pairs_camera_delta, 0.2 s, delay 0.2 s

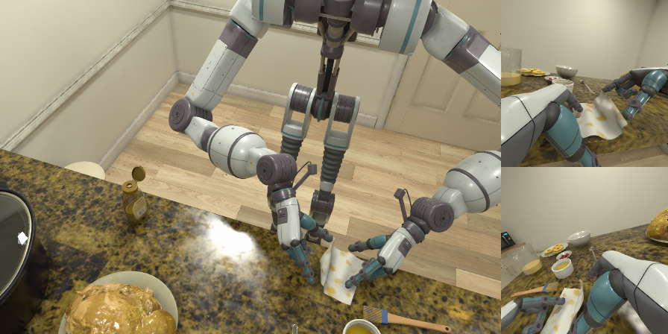R 173 232 1027, 64 72 27, -44 63 -63, 82, tips 22 -13 152, 22 125 154, 8 54 93. L 276 267 1079, -74 44 51, 25 -52 82, 81, tips 22 14 152, 22 -120 155, 9 -54 93. Camera 1871, 3 -68 -73

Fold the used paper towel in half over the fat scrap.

R: position x=-10 y=-1 z=+10 rotation rx=+2.3 ry=-3.8 rz=+3.7 grip=-9 thumb thumb_x=-1 thumb_y=+8 thumb_z=+1 index index_x=+0 index_y=-8 index_z=+0 middle middle_x=+0 middle_y=+0 middle_z=+0 | L: position x=+0 y=+2 z=+3 rotation rx=+0.8 ry=+0.2 rz=-0.2 grip=-2 thumb thumb_x=+0 thumb_y=+0 thumb_z=+0 index index_x=-2 index_y=+4 index_z=+1 middle middle_x=+0 middle_y=+0 middle_z=+0
